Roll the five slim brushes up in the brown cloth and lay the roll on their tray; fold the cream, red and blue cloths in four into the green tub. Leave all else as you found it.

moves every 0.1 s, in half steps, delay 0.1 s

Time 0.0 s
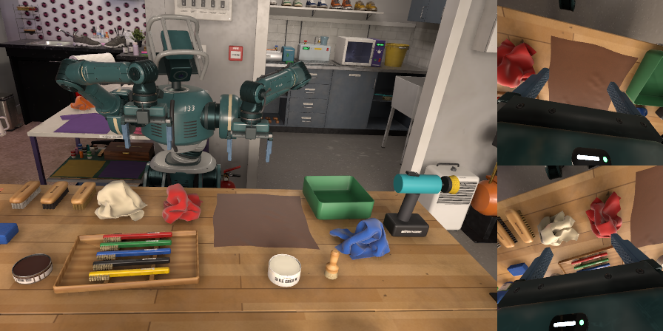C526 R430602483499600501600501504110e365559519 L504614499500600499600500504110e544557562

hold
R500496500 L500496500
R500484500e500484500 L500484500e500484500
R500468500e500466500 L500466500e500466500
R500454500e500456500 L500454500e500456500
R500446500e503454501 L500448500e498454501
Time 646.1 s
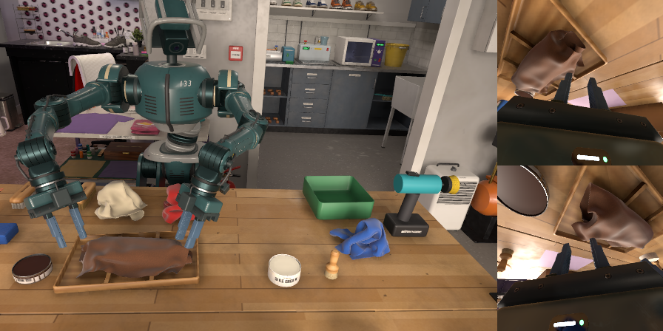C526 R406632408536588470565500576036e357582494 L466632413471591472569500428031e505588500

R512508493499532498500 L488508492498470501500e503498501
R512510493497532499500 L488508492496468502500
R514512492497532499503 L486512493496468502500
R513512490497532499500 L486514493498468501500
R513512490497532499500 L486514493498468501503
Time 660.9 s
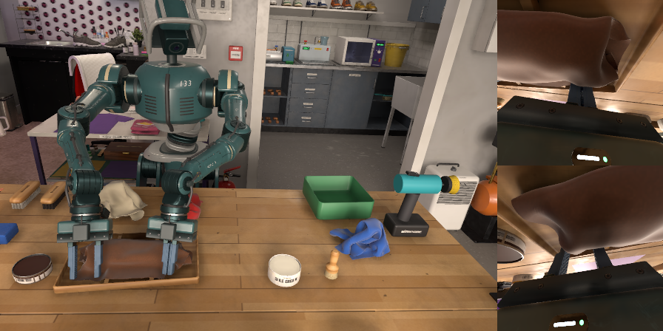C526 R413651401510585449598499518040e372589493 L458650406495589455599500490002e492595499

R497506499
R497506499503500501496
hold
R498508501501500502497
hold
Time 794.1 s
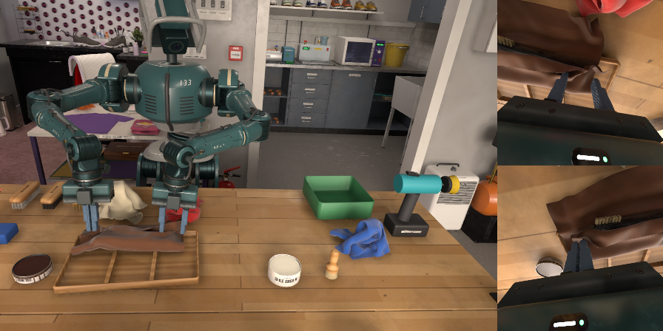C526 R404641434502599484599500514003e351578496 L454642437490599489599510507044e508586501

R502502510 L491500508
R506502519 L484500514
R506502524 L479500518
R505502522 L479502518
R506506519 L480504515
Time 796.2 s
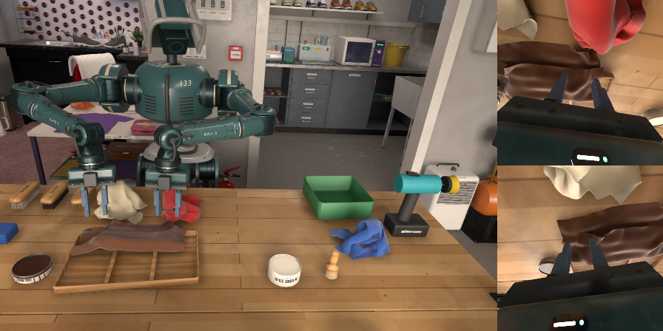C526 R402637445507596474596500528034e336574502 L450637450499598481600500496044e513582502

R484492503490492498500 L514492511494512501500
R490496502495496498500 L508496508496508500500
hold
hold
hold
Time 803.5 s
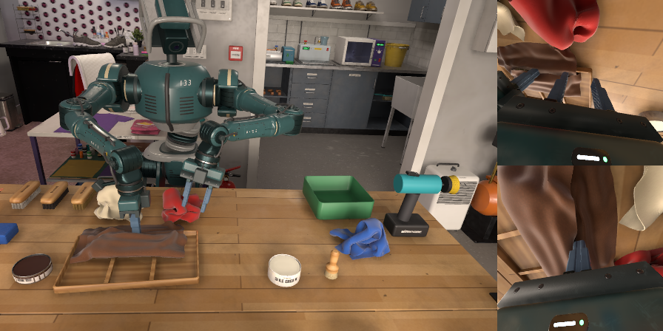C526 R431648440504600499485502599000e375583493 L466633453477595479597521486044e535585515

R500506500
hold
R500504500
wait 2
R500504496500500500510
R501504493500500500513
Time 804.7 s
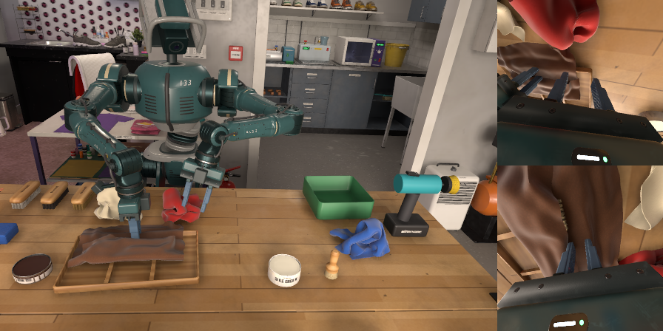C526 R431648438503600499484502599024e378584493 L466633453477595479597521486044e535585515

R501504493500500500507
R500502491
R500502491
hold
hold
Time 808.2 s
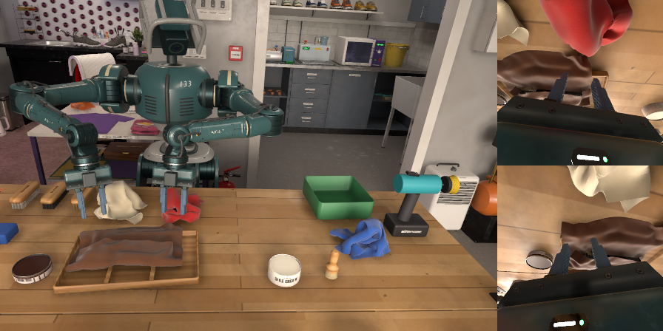C526 R401637444512596474588502547039e335575503 L452637452498597476599500490044e518583504

R486504504494520496500
R488502503495516498500
R490502502497514499500
hold
hold
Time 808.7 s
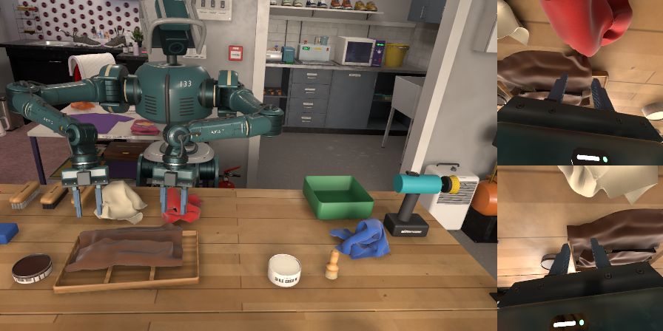C526 R398638445510594467595500531039e331575505 L452637452498597476599500490044e518583504

hold
R501508497503504501500 L496508500504496500500
R501518493507508501500 L491516500509494500500
R501524488510510502500 L489522500513492501500
R501526487510510502500 L491524500515488500500e474504490
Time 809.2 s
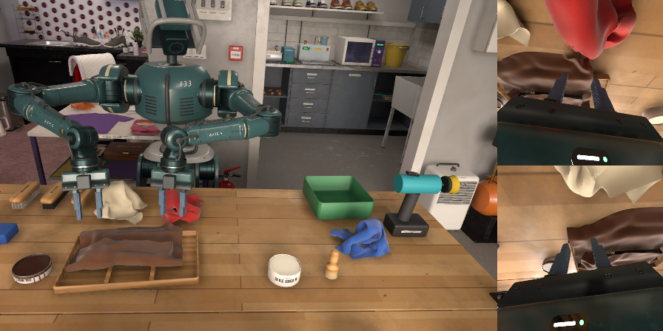C526 R398641444508595471596500527039e332576504 L451639452498598481600500493044e516584503

R500526489509510500500 L491524500513490499500
R499526494507508501500 L494524501508494499500
R500524496 L496526502
R501522497 L498526501
R500520500 L500526500500500500500
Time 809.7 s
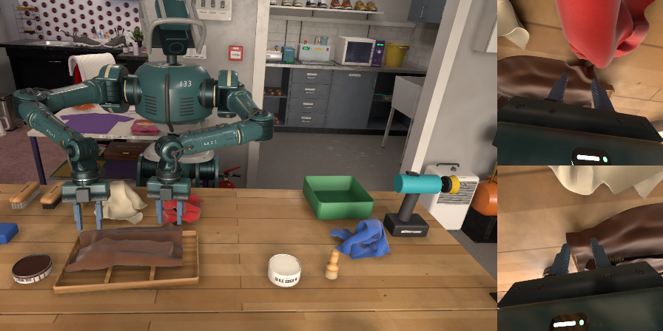C526 R398648442505597476598500521039e337579501 L450646452500599489600500499044e511586501

R500518500 L501524502
R500516500e500498500 L501520502
R500512500e504496498 L500516500
R500506500e502502499 L500510500
hold
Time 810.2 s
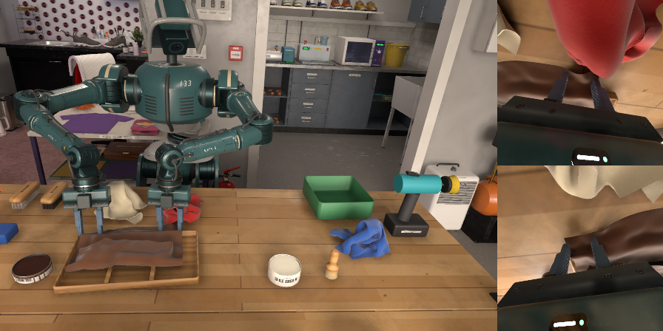C526 R398652442505597476598500521039e338580501 L450652452500599489600500500044e511589502

hold
hold
hold
R500502500 L500502500
R500506500 L500506500
R500508500 L500508500
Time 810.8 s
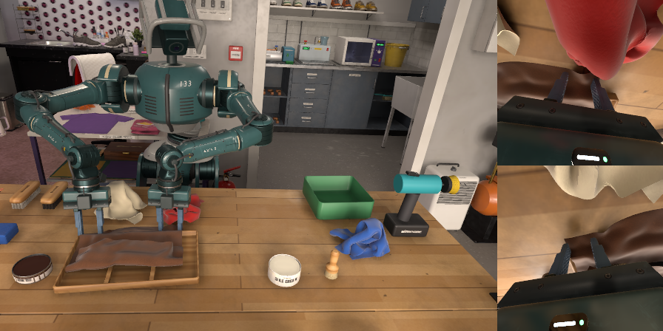C526 R398652442505597476598500521039e338581501 L450652452500599489600500499044e511589502

R500508500 L500508500
R500508500
R500510500
L500510500
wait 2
R500510500503500501493 L500508500502500499490
hold
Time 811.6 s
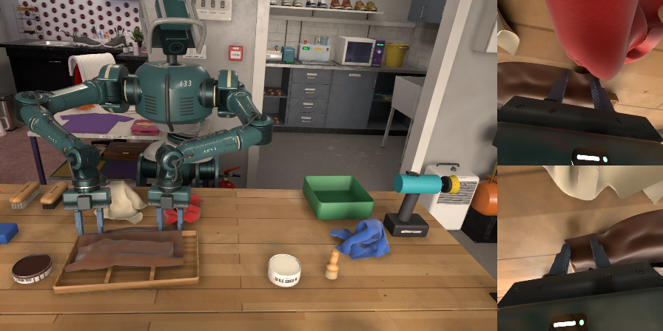C526 R398653442506597475598500521038e338582501 L450652452500599489600500500044e511590502

hold
R498508501
hold
hold
R498508501500500500492 L502508499500500500492
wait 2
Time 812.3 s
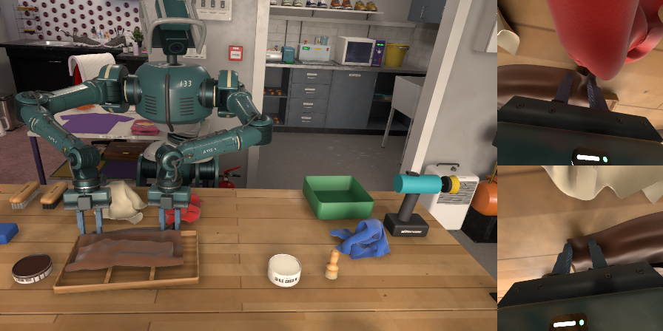C526 R399653442506597476598499521028e338582501 L450652452500599489600500500026e511590502

R497510499
R497510499501500502490 L501508502500500500490
R497510499501500502490
L503510501
hold
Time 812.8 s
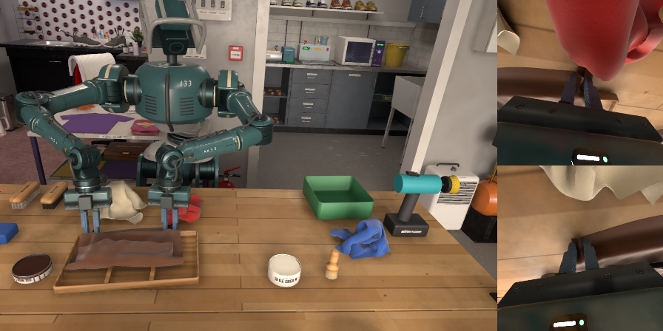C526 R399653442506597475598500521015e338582501 L449652452499599489600501500017e511590502

R496510500503502501494 L504510500502500499493
hold
R497510499501500502500 L504508498502500499497
hold
R496510500501500502495 L503510501
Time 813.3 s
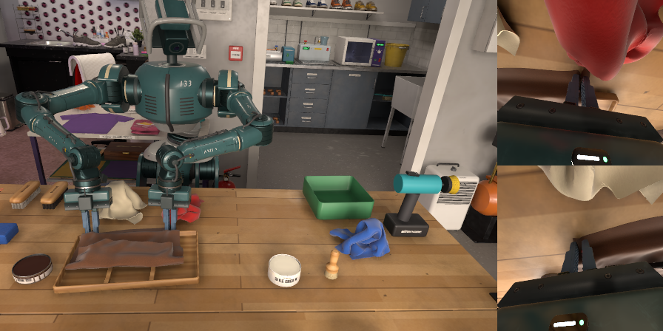C526 R399653442506597476598499521009e339582500 L450652452499599489600501499006e511590502

R496508500501500502495 L504510500
R493510499501502502500
hold
hold
hold
L504508500
hold
L504510500
hold
hold
hold
hold
L504508500
hold
L504510500
hold
hold
hold
hold
hold
L504508500
hold
L504510500
hold
hold
hold
hold
hold
L504508500
hold
L504510500
hold
hold
hold
hold
hold
L504508500
hold
L504510500
hold
hold
hold
hold
hold
L504508500
hold
L504510500
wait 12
R496502500 L504502500
R498496501 L506494499
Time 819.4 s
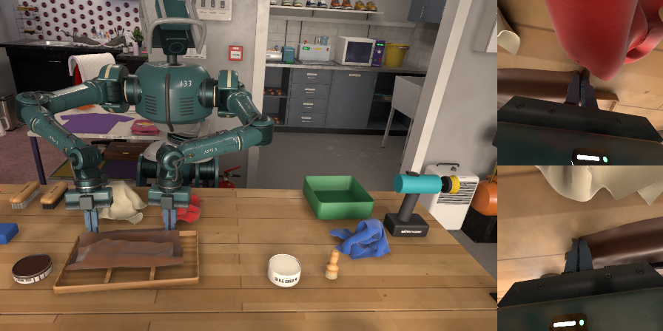C526 R400653442506597476598499521002e339582500 L449652452499599489600501499006e511590502

R503486503 L506484499501498497495
R509476505 L505478502
R509472505503500503500 L507472501502496499500
R506470504508500503500 L508470499502492499500
R505470502510502502500 L507472497504490498500
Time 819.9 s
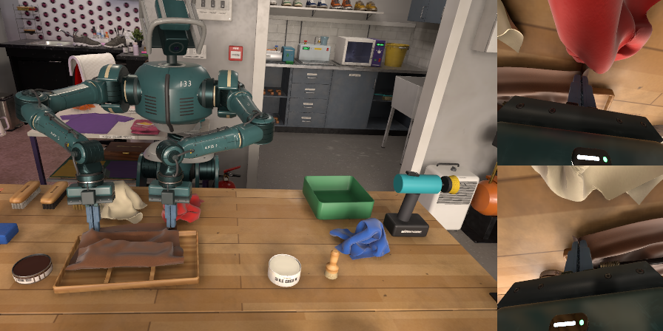C526 R401648443505597477598500521002e339580500 L451647453500599490600500501002e512588502

R505476502510502502500 L507476497504490498500
R503486501506500504500 L504486498
hold
R500500500500500500500
hold
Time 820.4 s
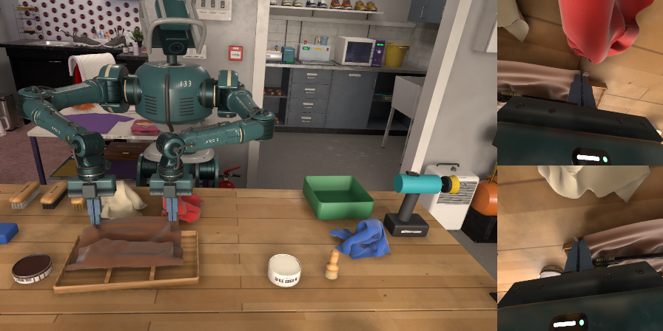C526 R402643443502599483598501520002e342577499 L452642452501600492600499507002e512586502

R500500500 L502498499
R503490497503500501500 L504488494502500499500
R506478493504502500500 L504478489504498500500
R507466490506502499500 L507468486504498500500
R509462490507502501500 L509464485504498500500
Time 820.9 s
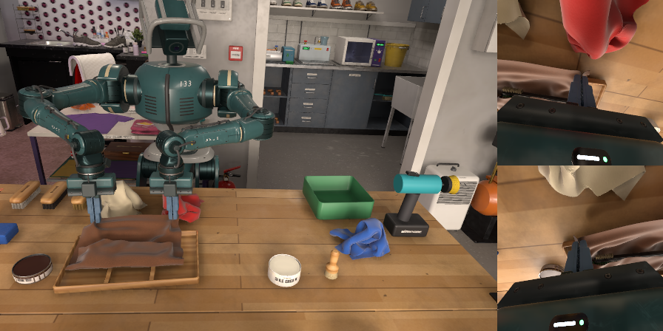C526 R403641443502599485598501520002e344577498 L453640451501600493600499508002e511584501

R509464485506504499500e524476494 L510462483504498500500
R508466483504504500500e524480494 L508464479504500500500
R507468482 L507468475
R507472477500502500500 L508472473
R506472473497504499500 L508472468497500499500
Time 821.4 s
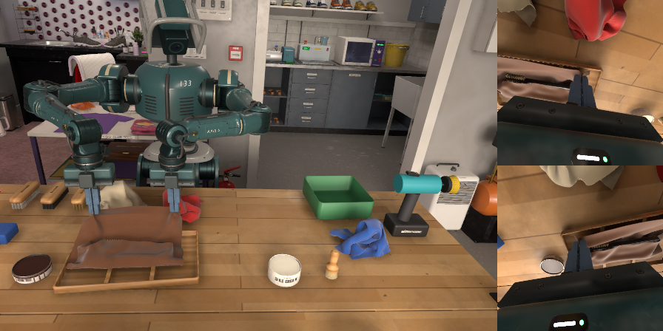C526 R405631439502599490599500517002e350572497 L455630445501600497600500509002e508580500

R506474469 L506472464
R505476467497502499500 L505476463496502500500
R505478467496502500500 L505480463
R505484467 L506484464496502500500
R503490468496502500500 L505490467
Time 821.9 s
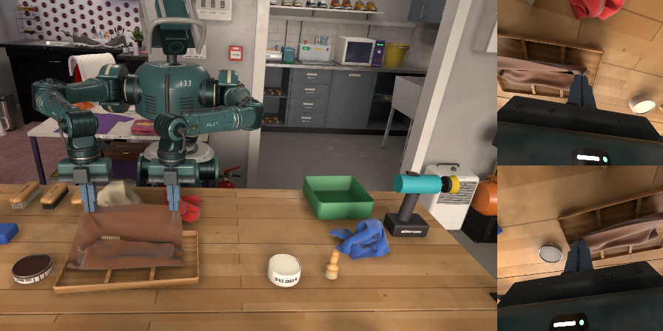C526 R407624430502599488599500515002e357570495 L457623436501600495600500508002e501576499

R503496468496502500500 L505496467496500500500
R504500470496500500500 L503500468494500501500
R502502471496500500500 L504502470491502500500
R501502473494500501500 L505504472493502499500
R501502478494500501500 L502504475493502499500
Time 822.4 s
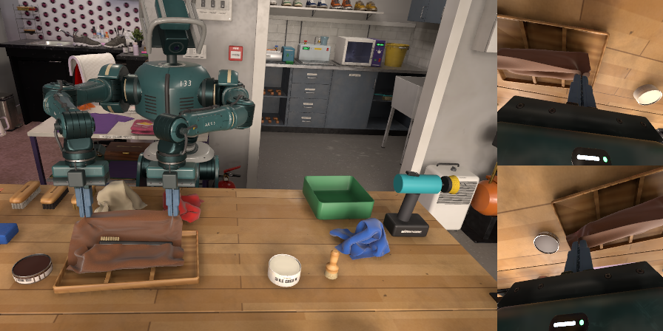C526 R408623422502599484599500514002e366571494 L458622427501599490600500506002e495575498

R501502482496500500500 L501502482
R501500488497500499500 L502502490497500499500
hold
L500500500
hold
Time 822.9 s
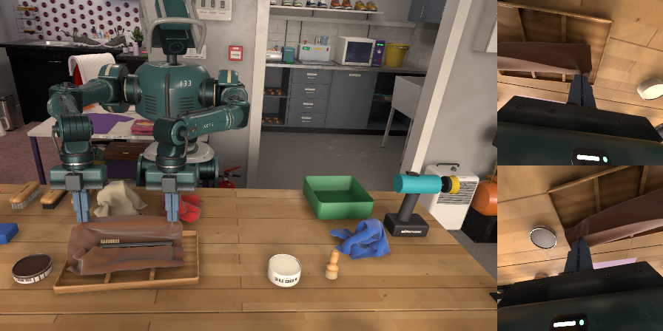C526 R408623418503598481599500514002e369572493 L458622423501599487600499506002e491576497

hold
hold
hold
hold
hold
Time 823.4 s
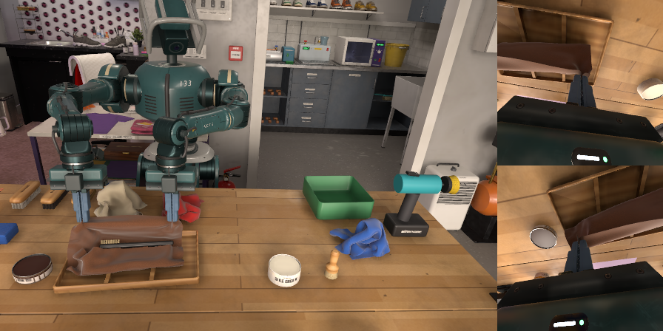C526 R408623418503598481599500514002e369572493 L458622423501599487600499506002e491576497

hold
hold
hold
hold
R500506500 L500506500
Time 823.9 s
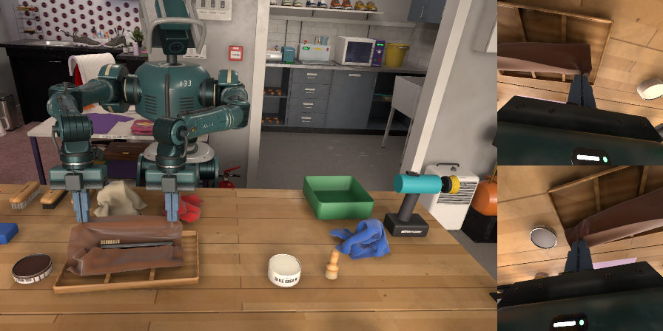C526 R408623418503598481599500514002e369572493 L458622423501599487600499506002e491576497

R500514500 L500514500
R499520498 L500520500500498500500
R501520497 L500522500
R501520497 L500522500500498500500e503502501
R500520496 L502520499e502504499
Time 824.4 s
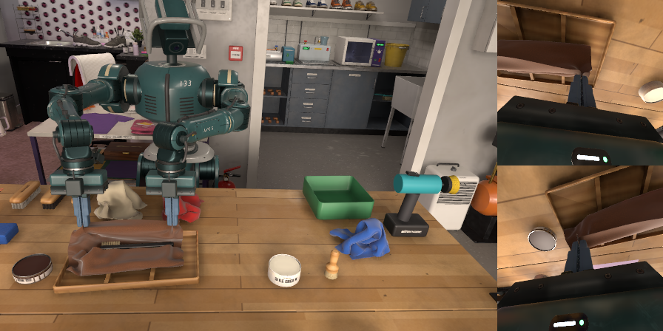C526 R408627418503598481599500514002e369574493 L458626423501599487600500506002e492578497

R500518491497500499500 L502518495496500500500e505508498
R501516487494500501500 L501518488494500501500
R501516482491500500500 L504516483491500500500
R502514479488500499500 L502514479488500499500
R502512479488500499500 L502512479488500499500
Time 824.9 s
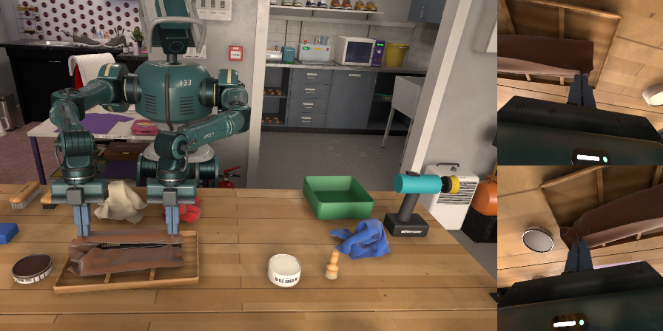C526 R408632415503597477599500514002e370577493 L459631421501598482600500507002e492579497

R501508482491500500500 L504508483491500500500
R502504490 L502504490
R501502497
L500500500
hold
